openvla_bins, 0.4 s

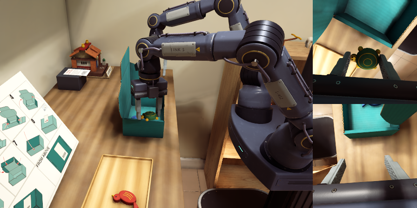R -10 -143 1132, -6 99 12, -100 -6 0, 80. L -27 34 838, -4 91 42, 93 -12 34, 58. Base. Camera 1393, 5 -87 -49

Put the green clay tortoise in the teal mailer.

128 128 128 128 128 128 187 126 123 193 121 192 158 129 128 128 128
